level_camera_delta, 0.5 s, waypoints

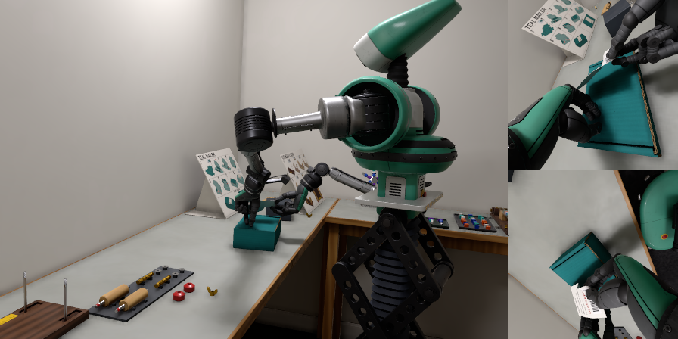R 87 365 1714, -98 21 -3, 21 98 6, 0, tips 15 40 124, 24 49 125, 6 52 125, -10 43 56, -22 42 51. L 6 407 1623, -1 100 3, 29 3 -96, 8, tips 15 -35 124, 23 -58 125, 6 -58 125, -10 -40 66, -22 -39 59. Base. Camera 1292, 1 14 99, 100 -5 0

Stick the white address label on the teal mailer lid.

R498503500536498496500t501508497i498495498m500495498r500500500l501500500 L500512497499500501509t500509502i501500501m500499500r500500500l500500500 B500500500
